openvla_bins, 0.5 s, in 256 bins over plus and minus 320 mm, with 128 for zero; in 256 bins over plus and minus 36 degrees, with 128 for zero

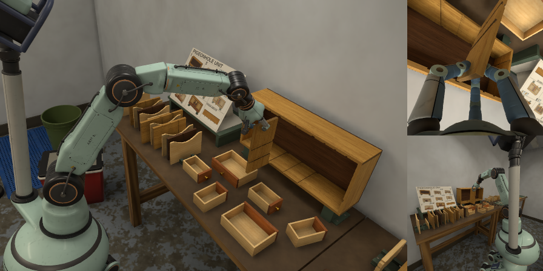R 214 -36 1212, 44 48 76, -61 -46 65, 5, tips 0 -17 146, 2 5 145, -7 5 144. Base. Camera 943, 6 -82 -57

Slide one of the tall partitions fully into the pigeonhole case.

130 127 129 126 127 127 30 128 128 128 128 128 128 128 128 128 128 128 128
